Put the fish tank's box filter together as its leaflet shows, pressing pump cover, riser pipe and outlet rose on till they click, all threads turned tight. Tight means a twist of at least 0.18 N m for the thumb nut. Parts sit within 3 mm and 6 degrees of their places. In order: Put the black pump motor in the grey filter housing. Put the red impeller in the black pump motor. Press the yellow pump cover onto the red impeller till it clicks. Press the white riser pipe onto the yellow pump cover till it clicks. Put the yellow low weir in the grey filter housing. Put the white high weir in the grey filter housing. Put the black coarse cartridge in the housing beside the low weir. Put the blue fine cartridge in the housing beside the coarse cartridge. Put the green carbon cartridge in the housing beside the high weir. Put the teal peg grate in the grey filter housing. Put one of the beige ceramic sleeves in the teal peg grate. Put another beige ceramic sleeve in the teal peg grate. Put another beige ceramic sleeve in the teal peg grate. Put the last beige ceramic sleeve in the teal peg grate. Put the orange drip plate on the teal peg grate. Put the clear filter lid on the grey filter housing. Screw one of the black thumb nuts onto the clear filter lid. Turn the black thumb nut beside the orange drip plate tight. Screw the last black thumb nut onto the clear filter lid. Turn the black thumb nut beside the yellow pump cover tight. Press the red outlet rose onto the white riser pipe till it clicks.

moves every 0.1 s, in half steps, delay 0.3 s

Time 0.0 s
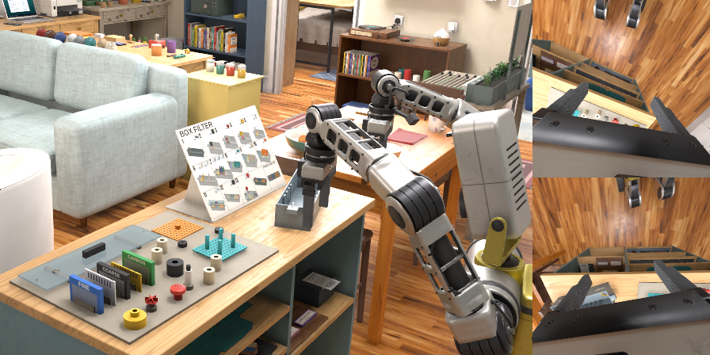C521 R580648674500600500465500406110e646622678 L535650593500600500465500406110e574618536

hold
B500500505
B500500519
B500500537
R498500498 L498500496 B500500552
R498500498 B500500560
R498500498 B500500561
B500500555
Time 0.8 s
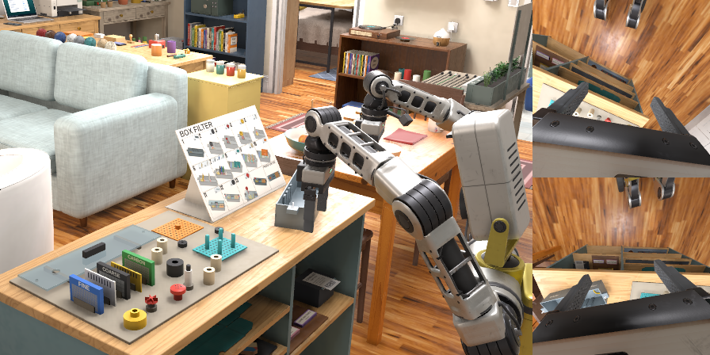C521 R572648669500600500472500404110e640622678 L534650585500600500472500404110e576618532

B500500543
B500500527
R502500502 B501500510
R502500504 L500500504 B507500501
B517500499
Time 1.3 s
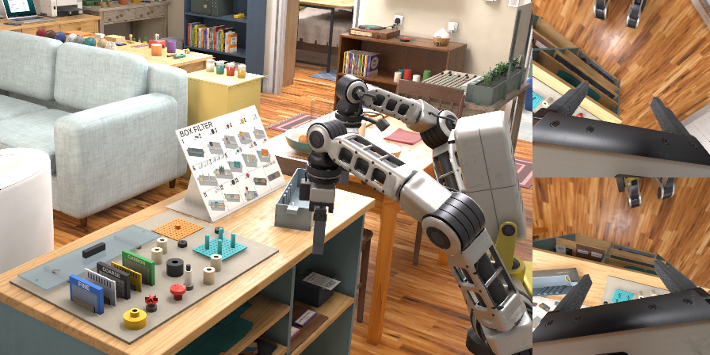C521 R555648652500600500492500400110e619622675 L534650562500600500492500400110e587617519

B528500500
B539500500
B547500500
B554500500
B560500501
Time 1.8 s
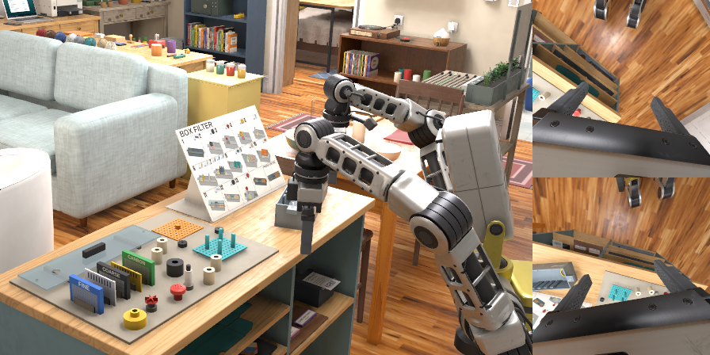C521 R546648652500600500492500400110e610622675 L526650562500600500492500400110e581618519

B564500501
B566500500
B566500500
B564500500
B561500500
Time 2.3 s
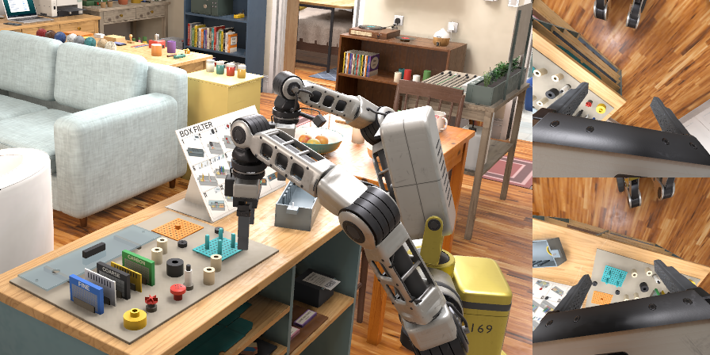C521 R514648655500600500493500400110e580622677 L494650565500600500493500400110e551618521

B556500500
B550500500
B542500500
B533500501
B522500501
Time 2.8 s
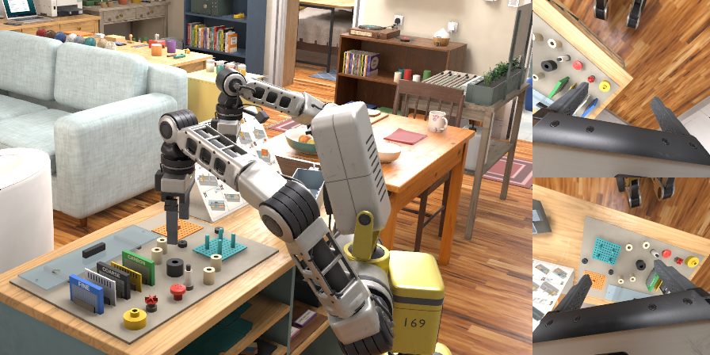C521 R481648657500600500493500400110e546622680 L460650567500600500493500400110e517618524

B511500500
B503500504
B500500519
R500500498 L500500498 B500500537
R498500496 B500500550
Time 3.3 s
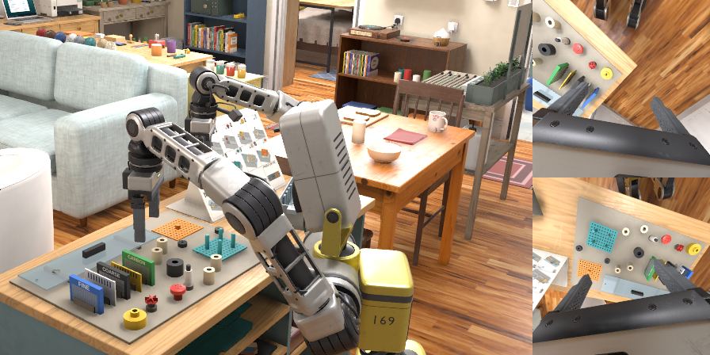C521 R467648658500600500493500400110e530622681 L447650568500600500493500400110e501618525

L500500496 B500500553
B500500546
B501500531
L500500504 B501500513
R500500504
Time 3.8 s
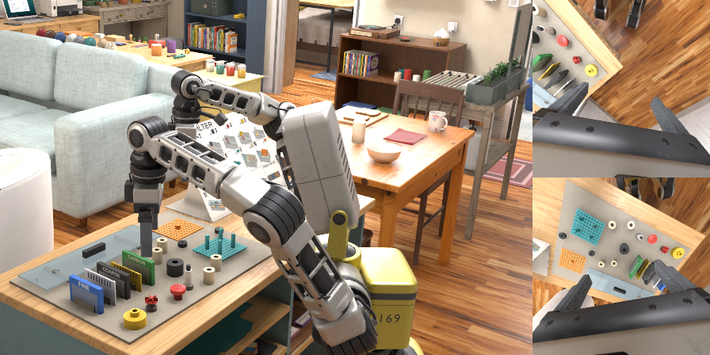C521 R458648645500600500506500400110e517622676 L451650553500600500507500400110e510618517

hold
hold
hold
hold
R500494500 L500494500
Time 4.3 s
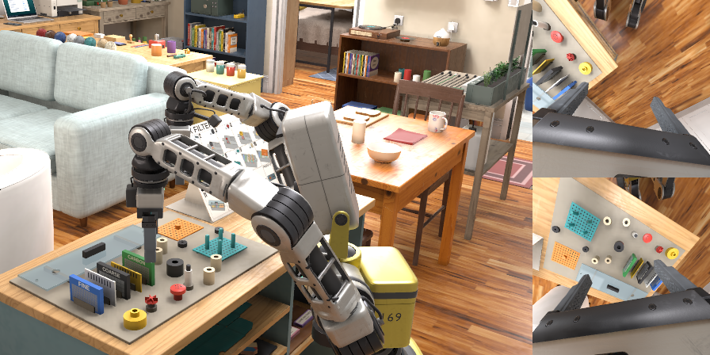C521 R455648639500600500512500401110e511622674 L453650547500600500512500401110e513618515

R500484500e500484500 L500484500e500484500
R500474500e500472502 L500474500e500470498
R500466500e500462502 L500466500e500462498
R500458500e500460498 L500458500e500460500
R500450500e500456496 L500450500e498458504
R500448500e498456494 L500448500e498458506
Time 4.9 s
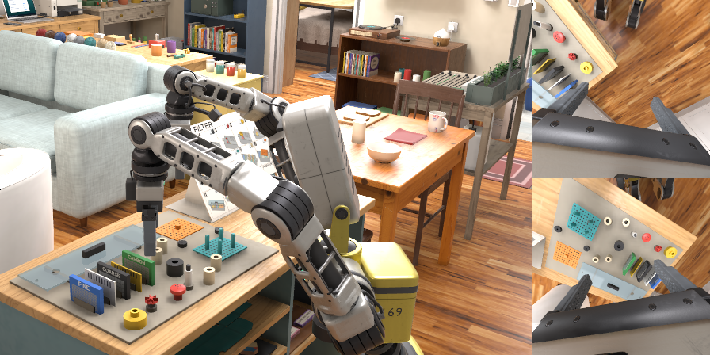C521 R455643639500600500512500401110e511618674 L453646547500600500512500401110e513614515

R500454500e500458498 L500454500e500460502
R500460500e500460500 L500460500e500460500
R500464500e500460502 L500464500e500460498
R500462500e500460502 L500462500e500460500
R500458500e500460500 L500458500e500460500
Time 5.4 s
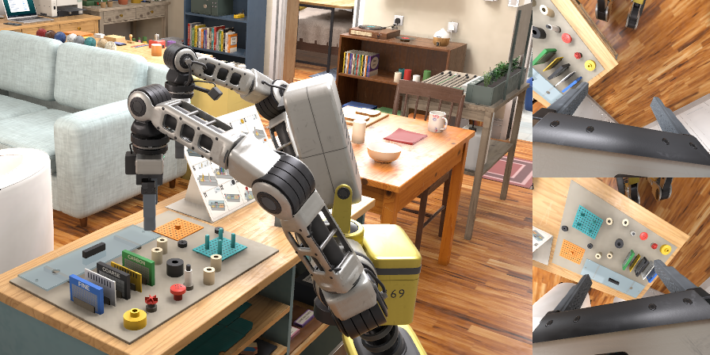C521 R455630639500600500512500401110e511607673 L453633547500600500512500401110e513603515

R500460500e500460500 L500460500e500460500
R500462500e500460502 L500462500e500460500
R500460500e500460500 L500460500e500460500
R500462500e500460500 L500460500e500460500
R500460500e500460500 L500460500e500460500
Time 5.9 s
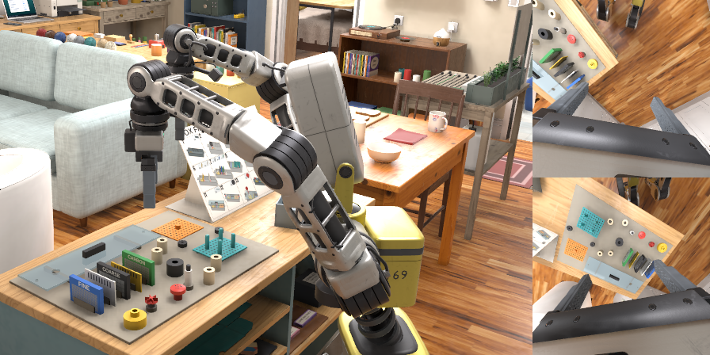C521 R455620639500600500512500401110e511596673 L453622547500600500512500401110e513592515

R500460500e500460500 L500460500e500460500
R500460500e500460500 L500460500e500460500
R500460500e500460500 L500460500e500460500
R500460500e500460500 L500460500e500460500
R500460500e500460500 L500460500e500460500
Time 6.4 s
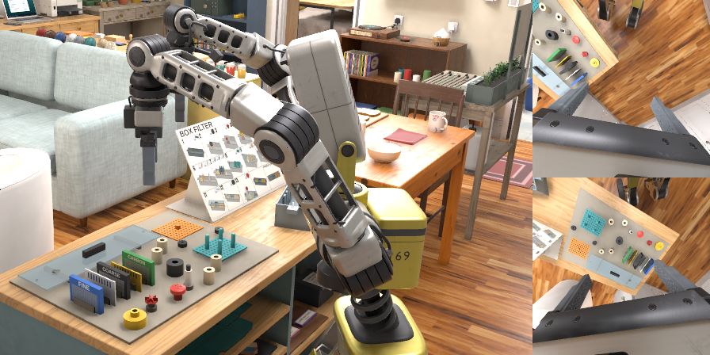C521 R455610639500600500512500401110e511585673 L453612547500600500512500401110e513581515

R500460500e500460500 L500460500e500460500
R500460500e500460500 L500462500e500460500
R500464500e500460502 L500464500e500460498
R500470500e502462506 L500470500e502458496
R500480500e502470506 L500478500e502466494
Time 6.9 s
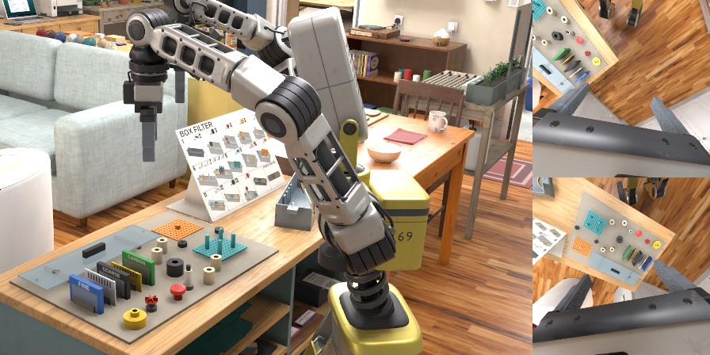C521 R455597639500600500512500401110e511574673 L453600547500600500512500401110e513570515

R500490500e500484502 L500488500e500482496
hold
R500498500 L500500500
hold
hold
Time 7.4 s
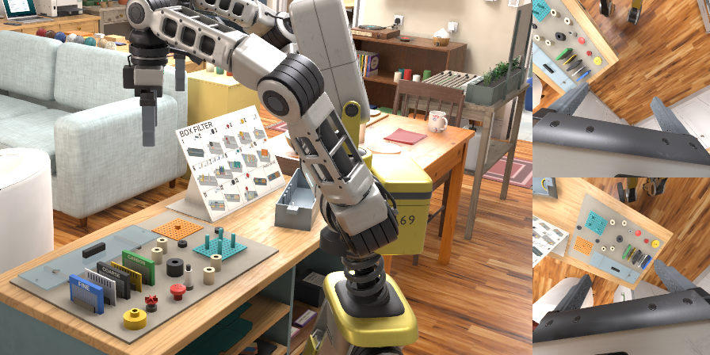C521 R455592639500600500512500401110e511565674 L453594547500600500512500401110e513561514

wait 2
R500500504498502502500
R497502512494508504500
R496504520490512505500e517506517
R496506526487516507500e524506524
R496506528483520509500e528512532
R495510534477524510500e533518539
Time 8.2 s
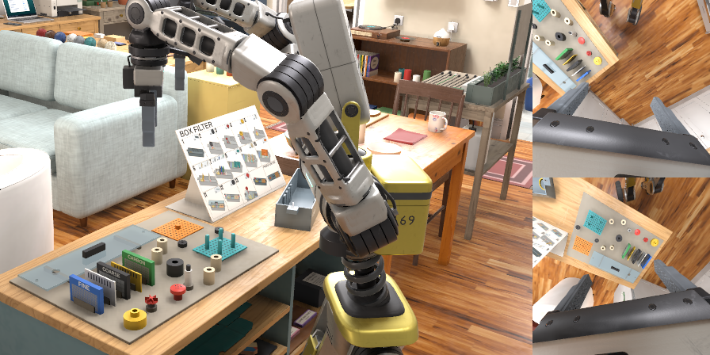C521 R455592640499600498510498400110e512566675 L453594547500600500512500401110e513561514

R493514538473528510500e539526545
R493518540467530509500e540532549
R491522537463532509500e542540553
R489526533457534509500e542550553
R486530527453534506500e540558553
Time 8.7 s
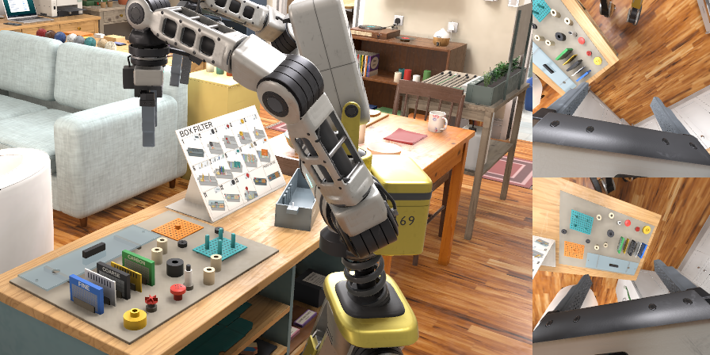C521 R453594649489597481490480403110e520570685 L453594547500600500512500401110e513561515

R483534517448532504500e534568553
R480538504444532502500e528578550
R479538488438530499500e519586546
R476534472434524495500e507592541
R473530454435518489500
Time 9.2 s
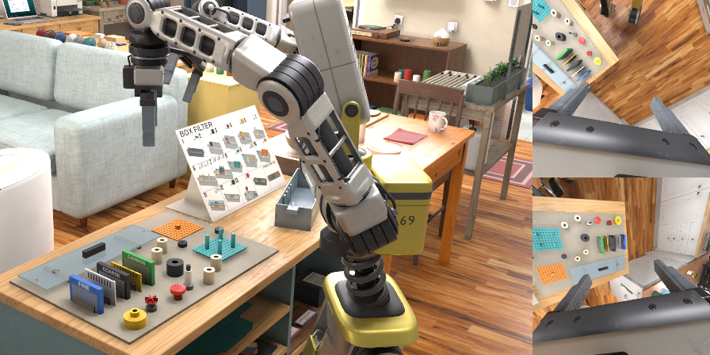C521 R450602657471581449465441427110e531585699 L453594547500600500512500401110e513561514

R478538444441514481500e482588523
R493568455464510469500e477580514
R508602475493506457500e475566508
R517622485512504451500e472550504
R521626484520502449500
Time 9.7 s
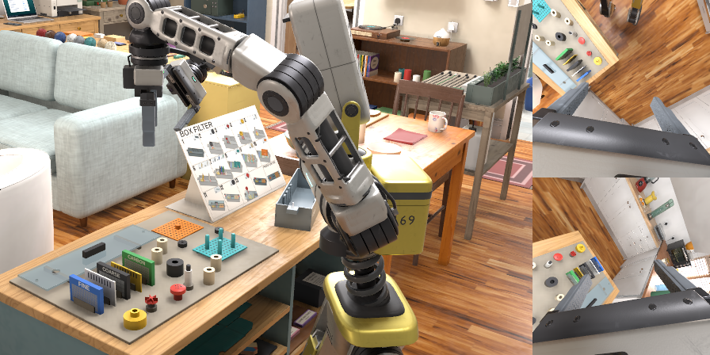C521 R444611649462547420449417476110e531609709 L453594547500600500512500401110e513561514

R524618480526502452500
R523610482529502456500e458536493 Le498500500
R521600482533504462500e455524490
R523598482539504465500e453520488
R519586487539506469500e453514486
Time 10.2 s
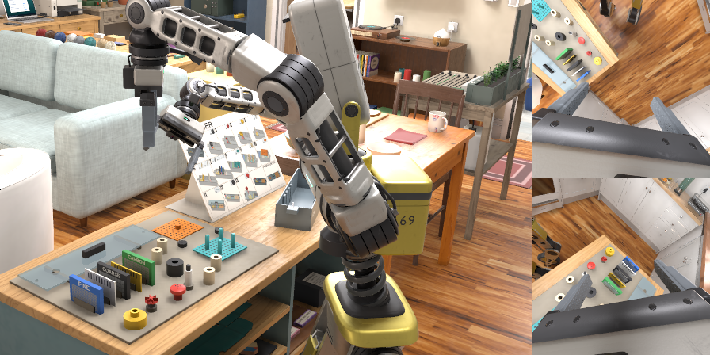C521 R447640642479560423419445480110e523624710 L453594547500600500512500401110e513561515

R514570495538508477500e455506484
R512558499539508483500e459504485
R508550503539508487500e461502485
R503540508537508493500e463498483
R501532510534508497500e469494486
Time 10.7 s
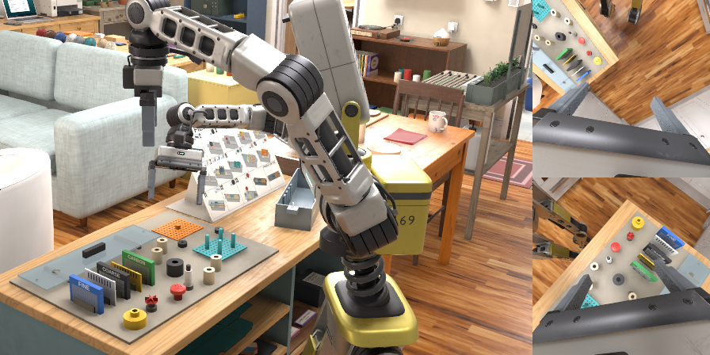C521 R453667638501587450405485472110e511629706 L453594547500600500512500401110e513561514

R499524512532510500500e469490484
R495518512530508502500e475490488 L500500500
R495512512524506502500e481490490
R495508512520506504500e483488491
R495506508516506503500
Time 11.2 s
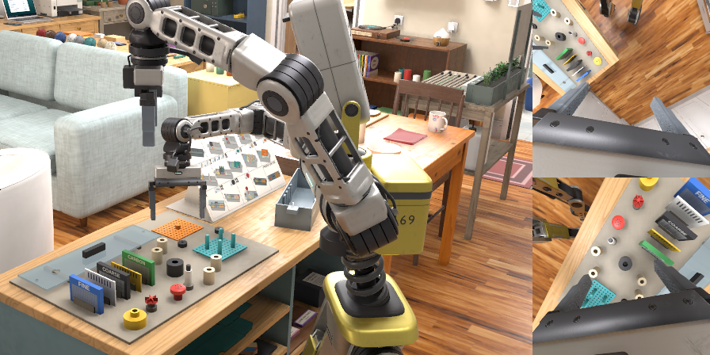C521 R454677640504598482402499478110e502628702 L453594547500600500512500401110e513561514

R498502506510504503500
R498500504506502502500
hold
hold
hold
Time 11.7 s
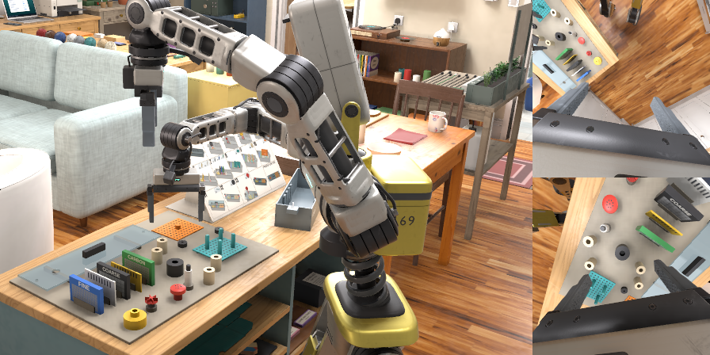C521 R453680642501600498401500483110e498626699 L453594547500600500512500401110e513562515

R500522500500500500496 L508500481
R500544500500502498476 L517500459e512504451
R502564500500504498500 L525500436e514512427
R500576500500506500482 L530500420e524512422
R500578502500506500500 L535500412e538510427
